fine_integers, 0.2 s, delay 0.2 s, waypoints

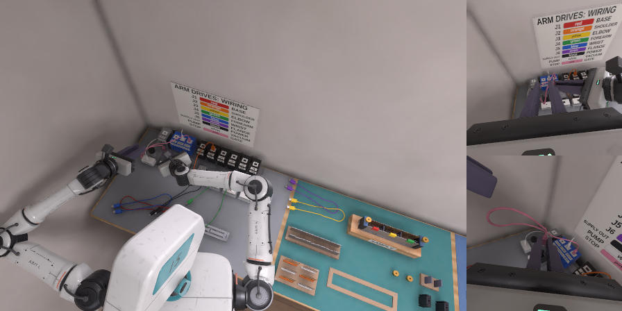R 627 144 250, 73 47 -49, 55 -83 2, 11. L 565 215 370, 78 -30 -54, -36 -93 1, 21. Base. Camera 4 -145 1274, 51 -2 -86, 1 -100 3
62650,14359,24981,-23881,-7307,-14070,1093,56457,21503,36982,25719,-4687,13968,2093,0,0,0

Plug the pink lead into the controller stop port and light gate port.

59608,19972,15173,-23973,-8399,-12534,3,50781,25641,42426,25756,-4702,13862,2093,-2,-1,3
